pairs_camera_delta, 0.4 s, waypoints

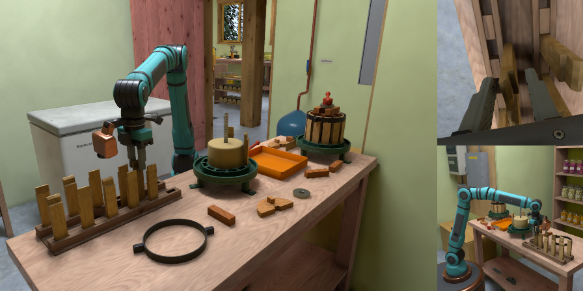R -256 61 968, 0 95 32, 81 19 -56, 34. Base. Camera 500, 0 -95 -32

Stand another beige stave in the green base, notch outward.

position x=+0 y=+8 z=+3 rotation rx=+0.0 ry=-0.1 rz=+0.2
